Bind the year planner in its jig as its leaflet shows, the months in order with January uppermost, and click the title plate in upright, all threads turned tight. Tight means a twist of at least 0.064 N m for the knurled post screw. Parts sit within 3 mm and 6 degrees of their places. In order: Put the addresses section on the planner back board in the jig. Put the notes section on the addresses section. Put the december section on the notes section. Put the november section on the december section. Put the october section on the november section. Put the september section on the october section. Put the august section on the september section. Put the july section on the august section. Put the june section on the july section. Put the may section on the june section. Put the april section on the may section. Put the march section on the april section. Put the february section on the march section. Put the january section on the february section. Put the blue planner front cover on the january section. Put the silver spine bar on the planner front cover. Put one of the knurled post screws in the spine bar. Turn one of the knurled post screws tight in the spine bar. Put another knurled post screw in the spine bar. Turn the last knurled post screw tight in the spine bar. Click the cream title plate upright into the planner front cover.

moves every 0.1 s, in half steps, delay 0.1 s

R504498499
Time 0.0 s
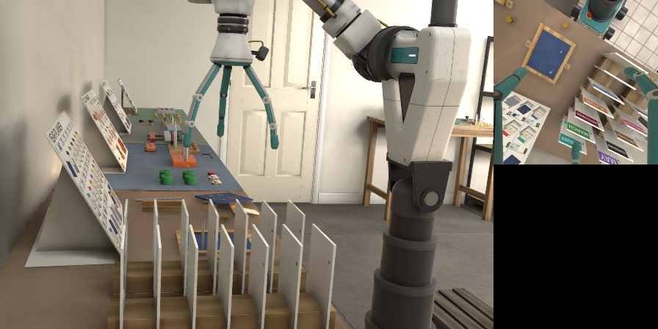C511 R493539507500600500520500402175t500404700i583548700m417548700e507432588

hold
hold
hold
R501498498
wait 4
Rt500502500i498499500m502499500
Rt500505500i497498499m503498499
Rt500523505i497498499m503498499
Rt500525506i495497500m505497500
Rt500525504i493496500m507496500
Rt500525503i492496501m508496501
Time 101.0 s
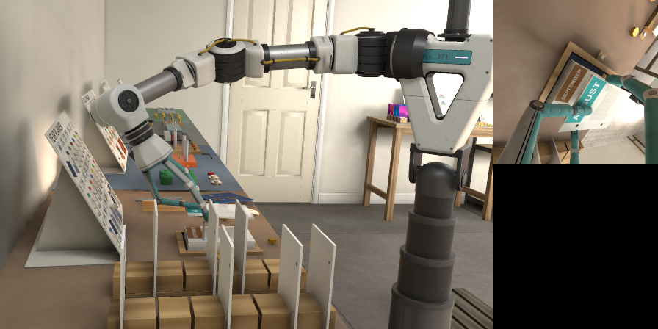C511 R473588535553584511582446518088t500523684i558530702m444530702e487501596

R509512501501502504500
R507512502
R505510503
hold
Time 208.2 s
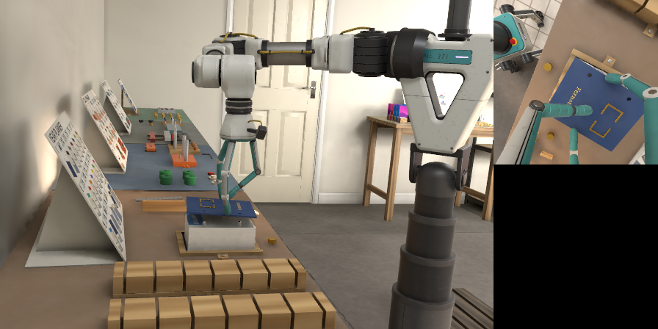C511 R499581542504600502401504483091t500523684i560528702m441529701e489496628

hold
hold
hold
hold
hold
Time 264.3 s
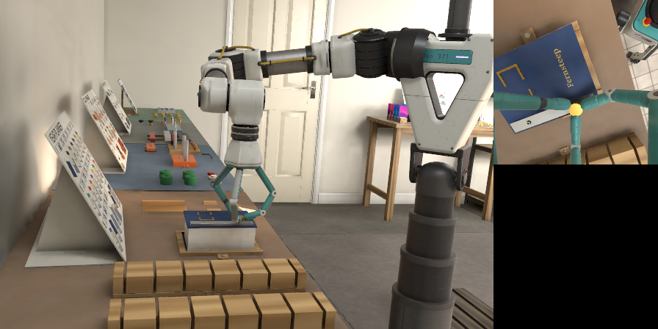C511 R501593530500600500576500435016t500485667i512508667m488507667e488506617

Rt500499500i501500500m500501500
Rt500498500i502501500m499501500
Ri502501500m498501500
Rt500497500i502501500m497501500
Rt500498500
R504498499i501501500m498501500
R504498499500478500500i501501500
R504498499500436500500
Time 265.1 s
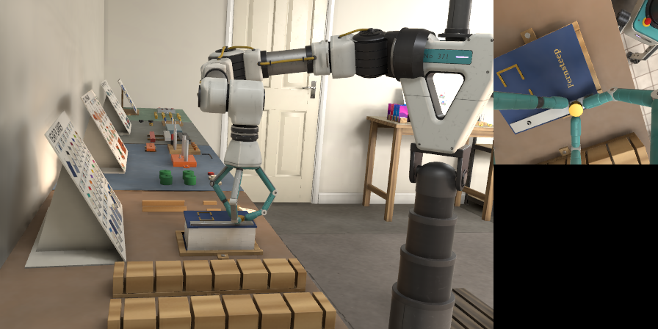C511 R501593530500600500576500435024t500481667i516509667m484509668e488506617

R502498501500398500500e499492502
R502496501500376500500
R502496501500368500500
R502496499500366500500
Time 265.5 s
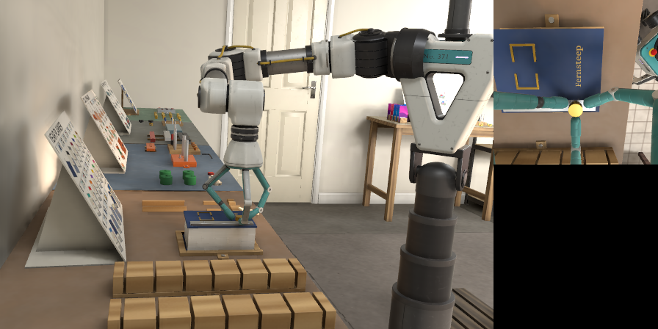C511 R501593530500600500597500476025t500481667i516510667m484509668e488505617

R502498501500366500500
R502498499500364500500
R502498501500364500500e499492504
R504498501500364500500
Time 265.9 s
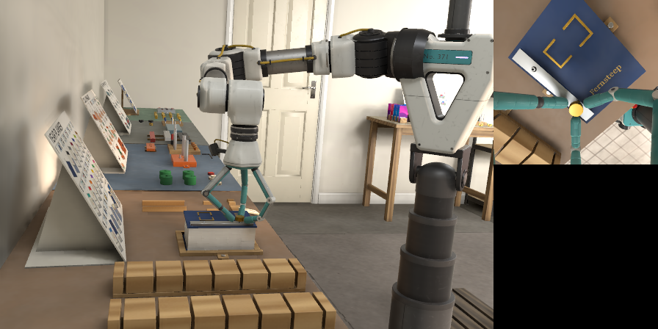C511 R501593530500600500586500551025t500481667i516510667m484509668e488505616

R504496499498366501500
R504496499498366501500
R502498501500366500500
R502498501500364500500
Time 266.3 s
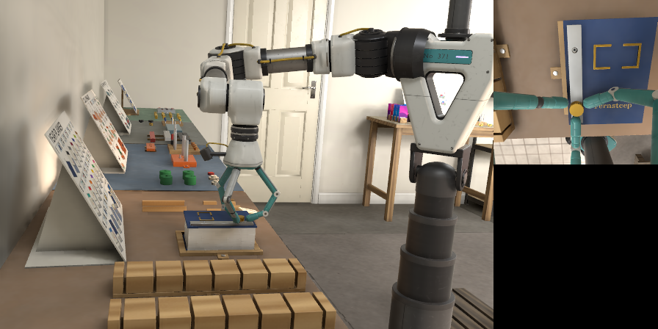C511 R501593530500600500526500597025t500481667i516510667m484509668e488504616

R502498501500364500500e499492502
R502496501500364500500
R502496501500364500500
R502496499500364500500
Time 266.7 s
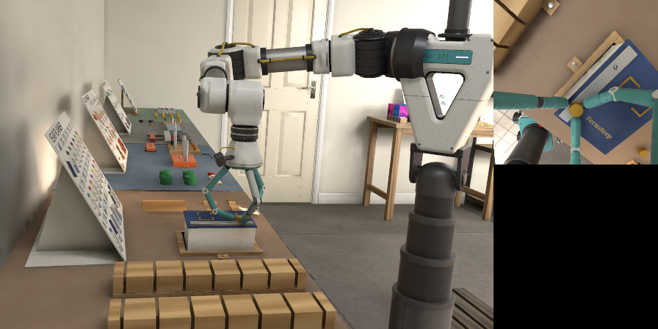C511 R501593530500600500450500587025t500481667i516510667m484509668e487503616

R502498499500366500500
R502498499498366501500
R502498501498366501500e500492506
R502498501500364500500
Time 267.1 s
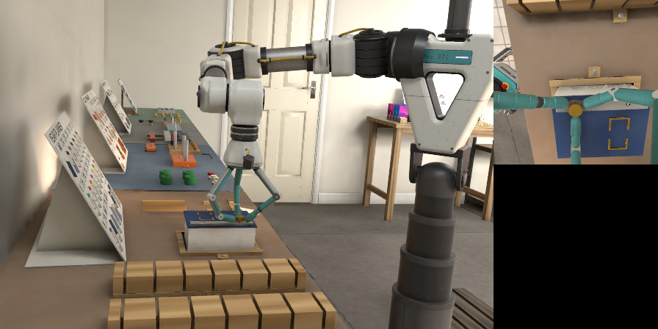C511 R501593530500600500404500527025t500481667i516510667m484509668e487503616

R504496501500364500500
R504496499500364500500
R502496499500366500500
R502496501500366500500
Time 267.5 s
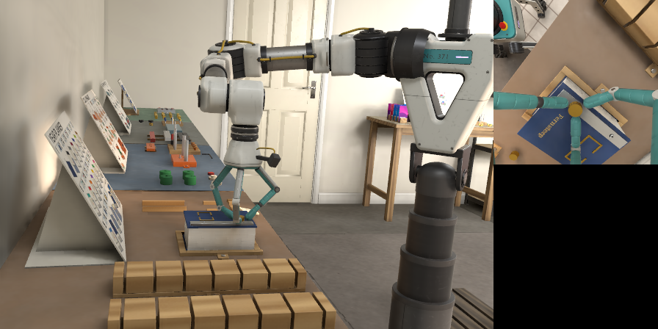C511 R501593530500600500413500451025t500481667i516510667m484509668e487502616

R502498501500388500500
R502498501500428500500
hold
hold
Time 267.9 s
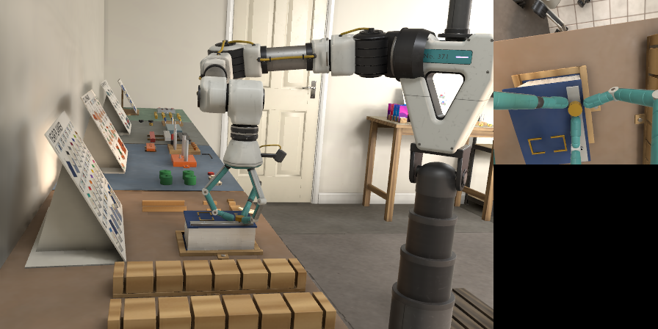C511 R501593530500600500460500408025t500481667i516510667m484509668e487502616

hold
hold
Rt500503500i498498500m503498499
Rt500505500i496497500m505497499
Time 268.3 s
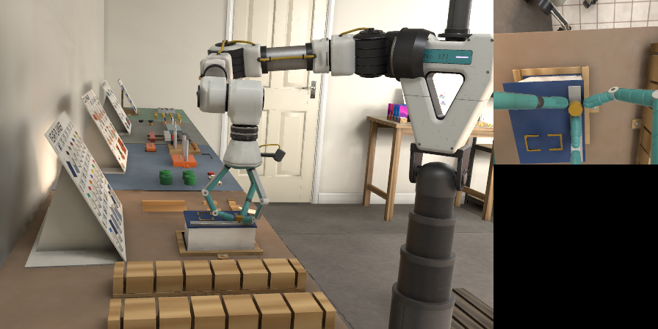C511 R501593530500600500465500406025t500481667i516510667m484509668e487502616

Rm504497500
Rt500500501i496498500m504498500
Rt500501500i499500500m501500500
Rt500504497i496498497m504498497
Rt500508495i493496495m507496495
Rt500509494i491495494m509494494
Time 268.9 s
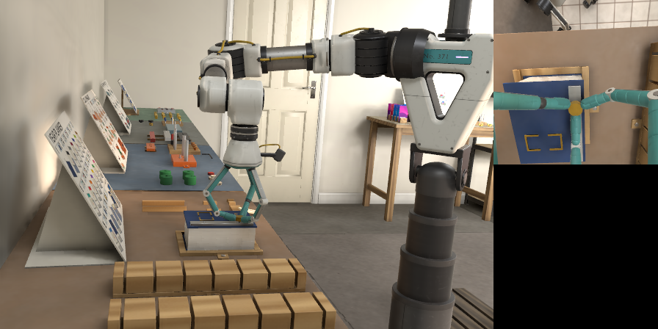C511 R501593530500600500464500407016t500485667i512507667m488507667e487502616

R504496499500508500500t500508496i492495496
R504496499500546500500e499492498
R504496499500590500500
R502496499500624500500
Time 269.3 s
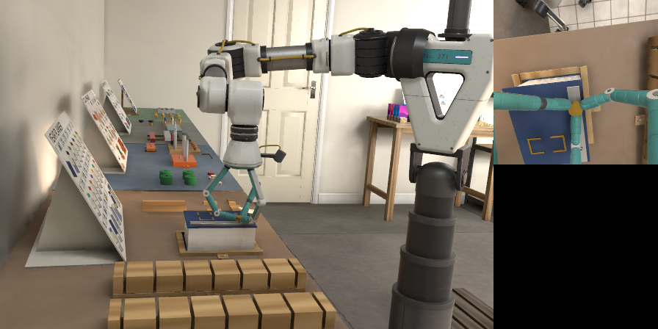C511 R501593530500600500452500412015t500486667i512507666m488507667e487502616

R504496501500638500500
R504496501500644500500
R504496501500644500500
R504496499502646499500
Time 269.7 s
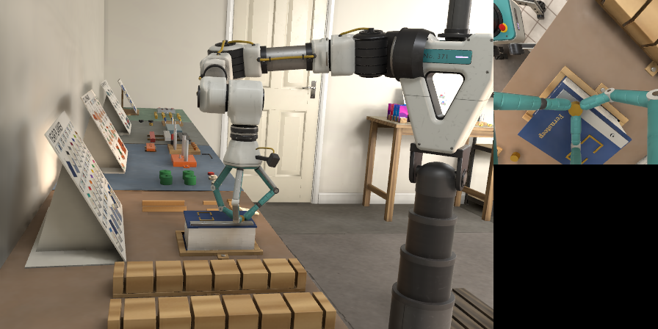C511 R501593530500600499404500471015t500486667i512507666m488507667e487502616

R502496499502646499500
R504496499500646500500e501502502
R504496499501644502500
R504496499501644502500
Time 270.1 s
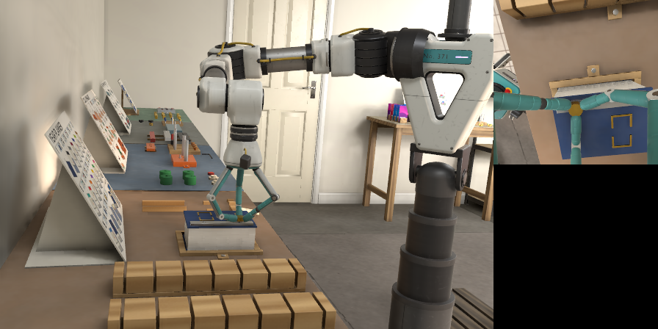C511 R501593530500600500415501552015t500486667i512507667m488507667e487503616

R504496499500644500500
R504496499500646500500
R502496499500646500500e501500502
R502498499500646500500
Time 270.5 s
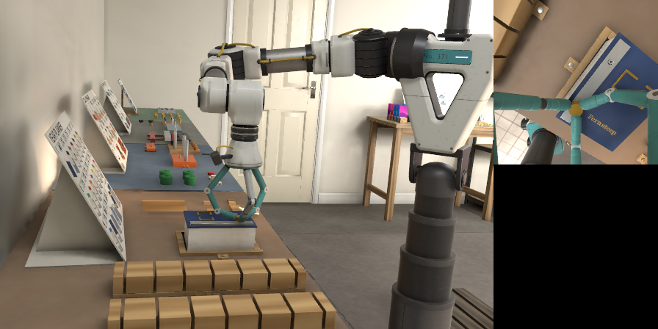C511 R501593530500600499481501598015t500486666i512507667m488508667e488504616

R504496499500646500500
R504496499500646500500
R504498501502644499500
R504498501502644499500
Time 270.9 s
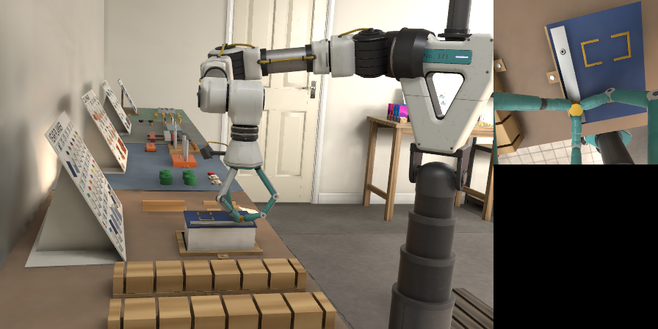C511 R501593530500600499560501580015t500486666i512507667m488508667e488504616

R502496499500644500500e501502502
R502496499500646500500
R502496501500646500500
R504498501500646500500
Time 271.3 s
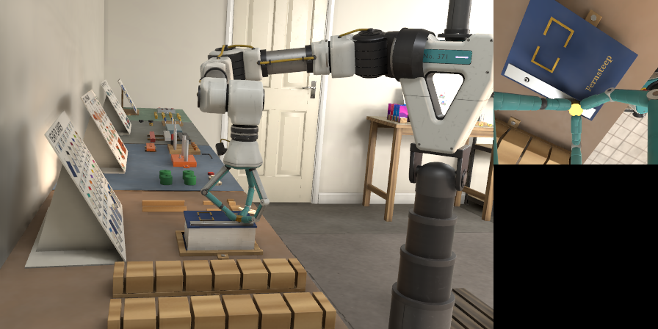C511 R501593530500600499600500509015t500486667i512507667m489507667e488505617

R504498501502646499500t500506497i491495495m508493494
R504496501502644499500e501502502
R502496499500638500500
R502496499501598502500
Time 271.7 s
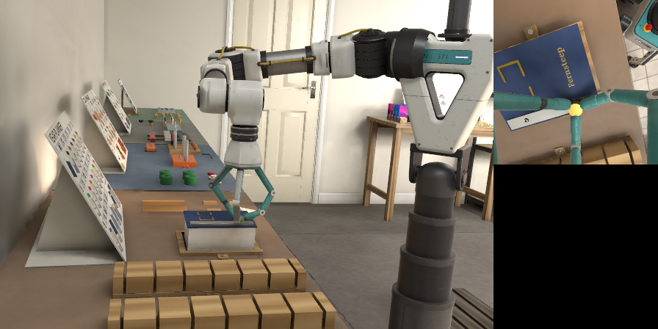C511 R501593530500600500574499433015t500486667i512507667m488507667e488506617

R502496501501554502500
hold
R502496501500506500500t500504498i494498497m506495496
hold
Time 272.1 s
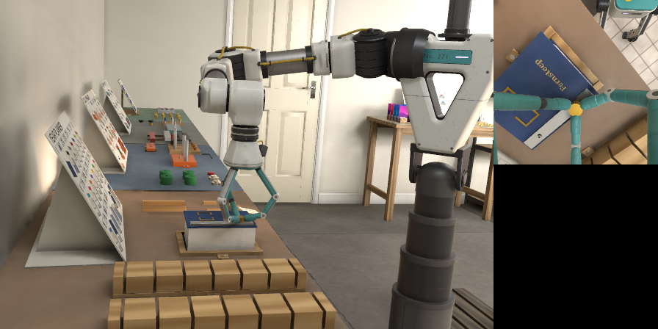C511 R501593530500600500548500412015t500486667i512507667m488507667e488506617

hold
Rt500502499i497498498m503498498
Rt500501500i500499500m501500500
Rt500499500i501500500m499501500
Rt500498500i501500500m499501500
Rt500498500i502501500m498501500
Rt500497500i502501500m498501500
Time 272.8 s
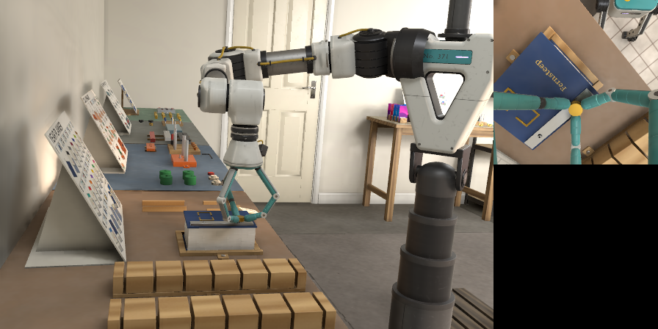C511 R501593530500600500548500412019t500484667i513508667m486508667e488506617

Rt500498500i502501500
Ri502501500m498501500
R504498499500476500500
R504498499500432500500
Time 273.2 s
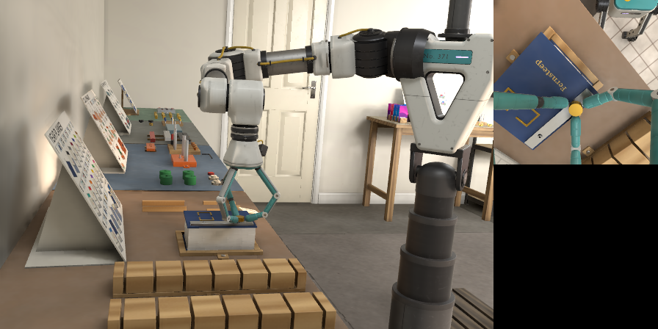C511 R501593530500600500548500412024t500481667i516509667m484509667e488506617

R504498499500390500500
R502498501500368500500t500499500e499492502
R502498501500358500500
R502496501500356500500
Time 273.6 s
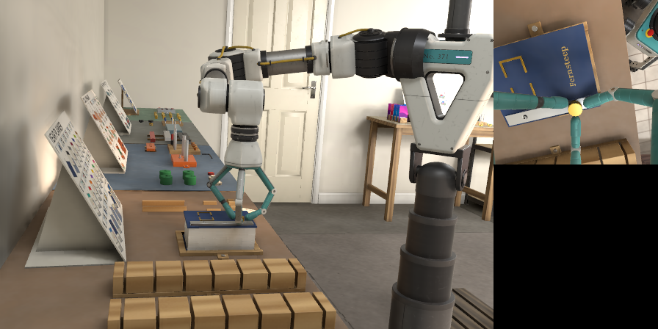C511 R501593530500600500589500455025t500481667i516510667m484509667e488506616

R502496499500354500500
R502498501500356500500
R502498501498356501500
R502498501498356501500e500492506
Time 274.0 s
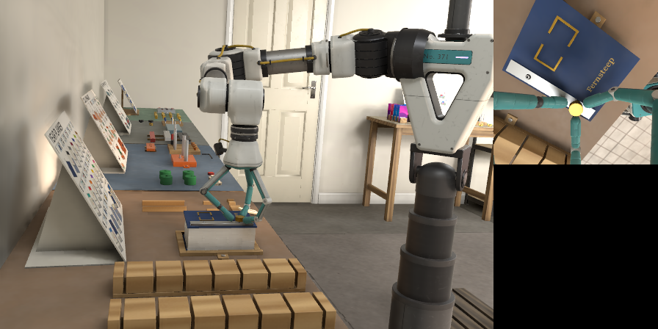C511 R501593530500600500593500536026t500480667i516510667m484509667e488505616

R502498501498354501500
R504496499500354500500
R504496499500354500500
R504498501500356500500
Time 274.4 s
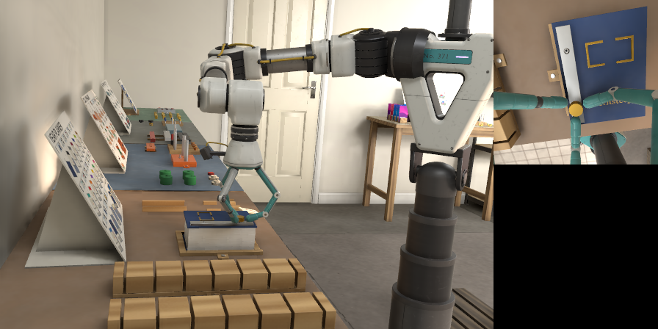C511 R501593530500600500536500593026t500480667i516510667m484509667e488504616

R502498501500356500500e499492502
R502498501500356500500
R502496499498354501500
R502496499498354501500
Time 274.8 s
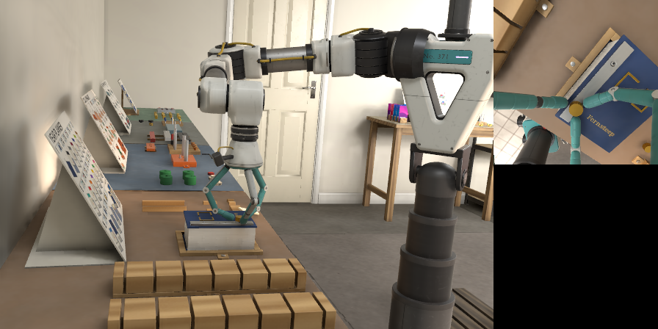C511 R501593530500600500456500590026t500480667i516510667m484509667e487503616

R502498501500354500500
R502498501500354500500
R502498501500356500500e499492504
R502498501500356500500
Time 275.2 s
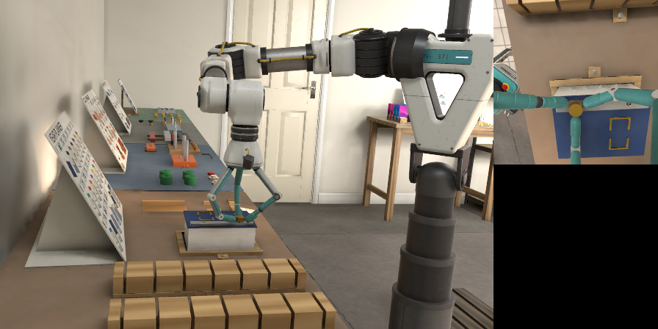C511 R501593530500600500404500527026t500480667i516510667m484509667e487503616

R502496501500356500500
R504496499500354500500
R504496499500354500500
R502498499500354500500
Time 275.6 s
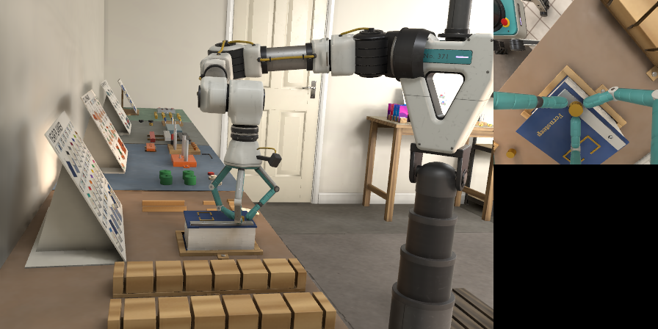C511 R501593530500600500415500447026t500480667i516510667m484509667e487502616

R502498501500380500500e499494504
R502498501500424500500
hold
hold
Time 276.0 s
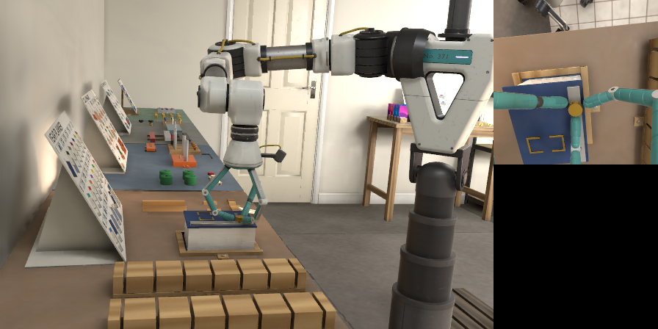C511 R501593530500600500462500407026t500480667i516510667m484509667e487501616

hold
hold
Rt500503500i498499500m502499500
Rt500505500i496498500m504498500
Rt500505500m504498500
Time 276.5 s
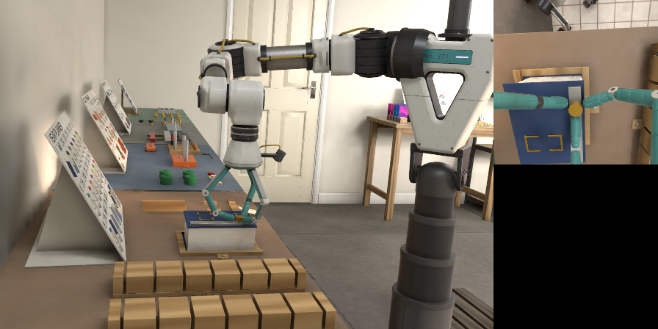C511 R501593530500600500464500407023t500482667i515509667m484509667e487501616

Rt500505500i496498500m504498500
Rt500499500i496497500m500501500
Rt500502499i498498499m503498499
Rt500505496i495497496m506496496
Rt500507497i494497496m507495496
R502498501500508500500t500506497
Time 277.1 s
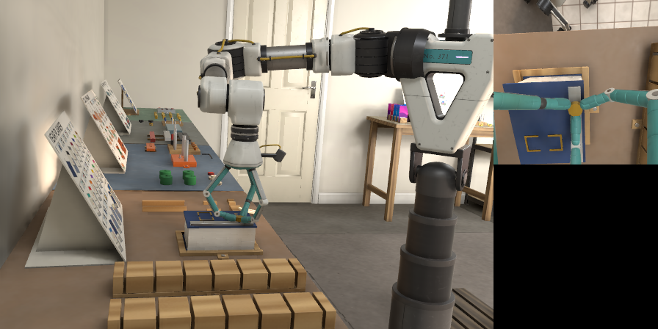C511 R501593530500600500464500407016t500486667i512507667m487507667e487501616

R502496499500546500500m506496497
R502496499500590500500
R502496499500624500500
R502496501500638500500i494496496m507496496
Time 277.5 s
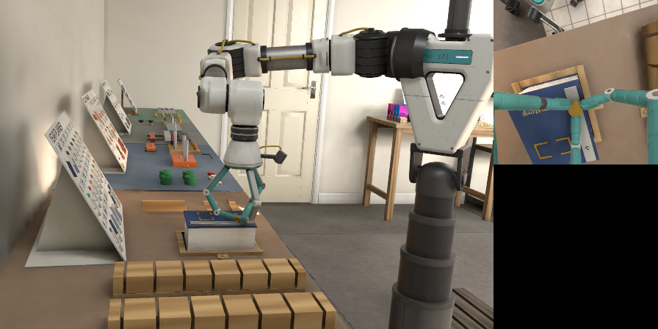C511 R501593530500600500438500422015t500486667i512507667m488507667e487502616

R502496501500644500500t500506497i493496496m508495496e501498502
R502496501501644502500t500507496i492496495m509494495
R504496499501646502500
R504496499500646500500i491496495m508494495
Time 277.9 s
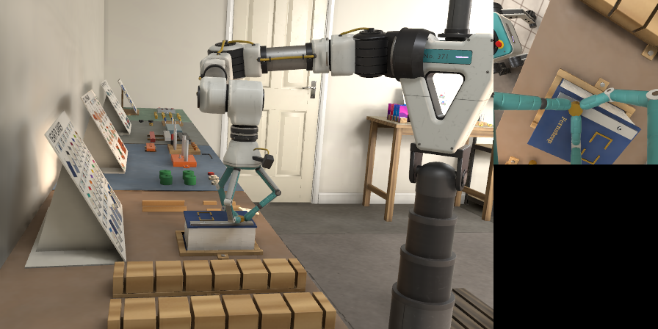C511 R501593530500600500400500492015t500486667i512507667m488508667e487502616

R504496501500646500500
R504496501500644500500
R504496501500644500500
R504496501501644502500
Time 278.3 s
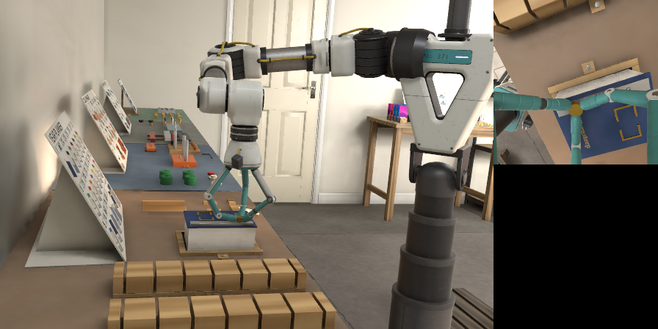C511 R501593530500600500427500568015t500486667i512507667m488508667e487503616

R504496501501646502500e500500506
R504496499501646502500
R504496499500646500500
R504496499500644500500
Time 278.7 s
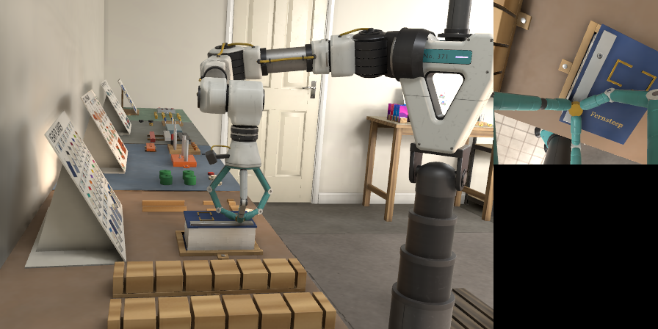C511 R501593530500600500502500600015t500486667i512507667m488508667e488504616

R504496499500644500500
R504496499500644500500e501500502
R504496499501646502500
R504496499501646502500
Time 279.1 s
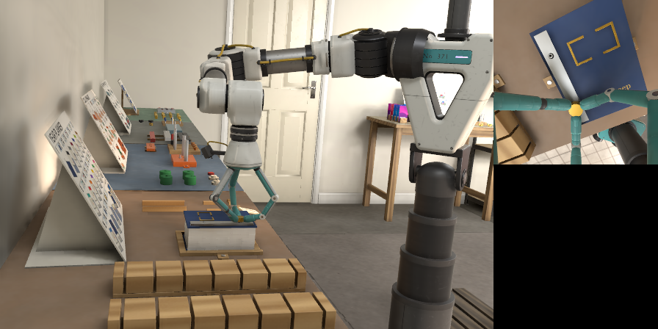C511 R501593530501600500575500566015t500486666i512507667m488508667e488505616

R504496499500646500500
R504496499500646500500
R504496499500644500500
R504496499502644499500e501502502
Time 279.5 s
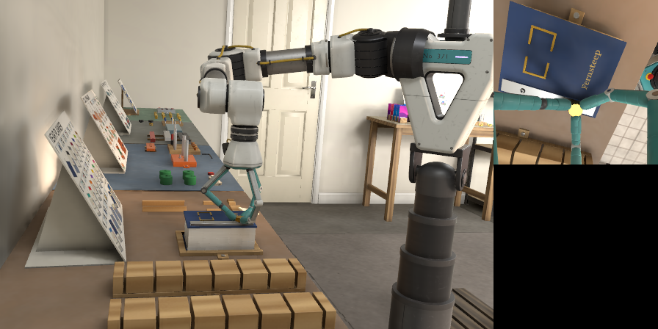C511 R501593530500600499599500488015t500486667i512507667m488507667e488505617

R504496499500644500500
R502496499500638500500
R502496499501600502500
hold
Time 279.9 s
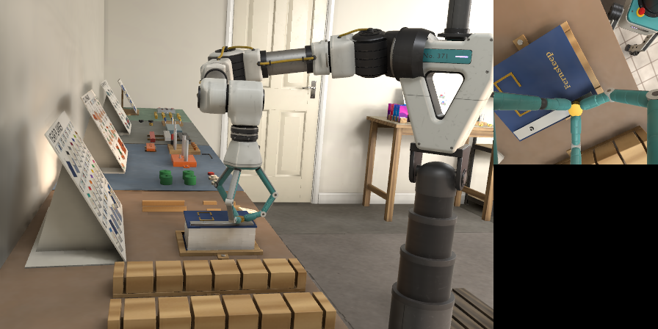C511 R501593530500600499561499421015t500486667i512507667m488507667e488506617

hold
R502496499500506500500
hold
Rt500506497m508493494
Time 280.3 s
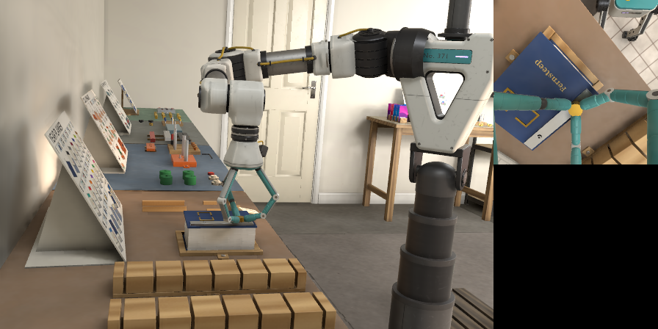C511 R501593530500600500548500412015t500486667i512507667m488507667e488506617

Rt500503499i495498498m504496498
Rt500501500i499500500m501500500
Rt500499500i501500500m499501500
Rt500499500i501501500m499501500
Rt500498499i502501499m498501499
Rt500497499i502502499m497501499
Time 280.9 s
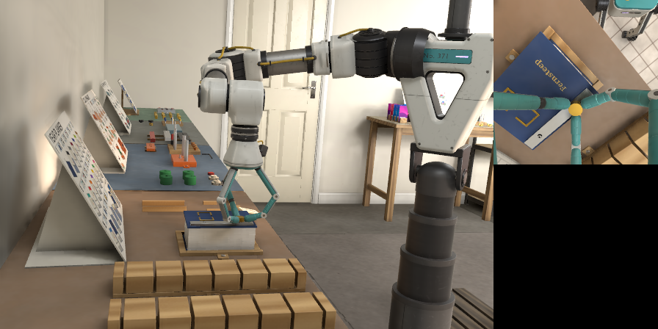C511 R501593530500600499548500412019t500484667i514508667m487508667e488506617

Rt500497499i502502499m497501500
R504498501t500499500i502501500
R504498501500476500500t500500501
R504498501500432500500t500500501i501500501
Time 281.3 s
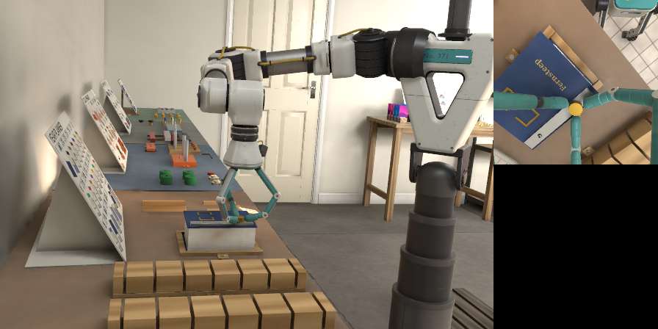C511 R501593530500600499548500412024t500481666i516509667m484509667e488506617

R502498501500390500500
R502498501500366500500e499492502
R502498501500358500500
R502496499500356500500
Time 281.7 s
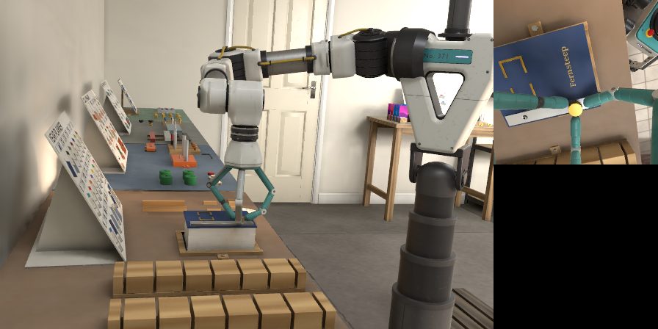C511 R501593530500600500589499455025t500481667i517509667m484509667e488506617

R502496499501356502500t500499500
R502496501500356500500
R502498501500356500500e499492502
R502498501500354500500
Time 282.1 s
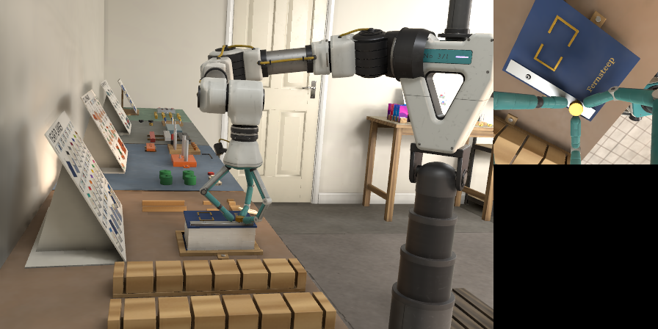C511 R501593530500600500593500536026t500480667i517509667m484509667e488505616

R502498501498354501500
R504496499498354501500
R504498501500356500500
R502498501500356500500
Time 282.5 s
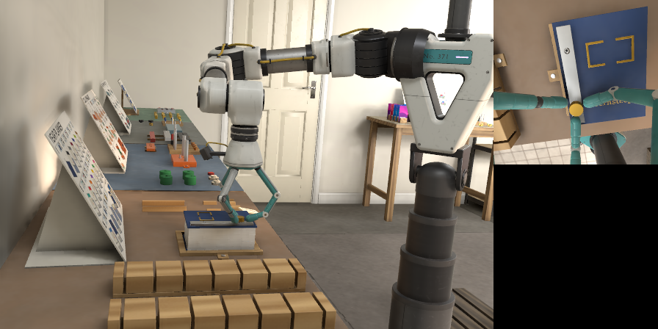C511 R501593530500600500536500593026t500480667i517509667m484509667e488504616

R502498501500356500500e499494504
R502498501500354500500
R502496501498354501500
R504496499498354501500
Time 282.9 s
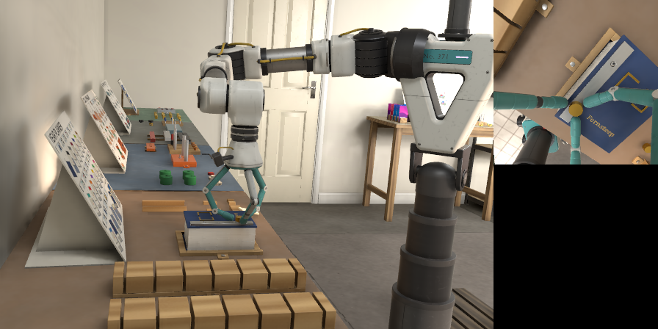C511 R501593530500600500455500590026t500480667i517509667m484509667e488504616

R502496499500356500500e499492502
R502498499500356500500
R502498499500356500500
R502498501500354500500
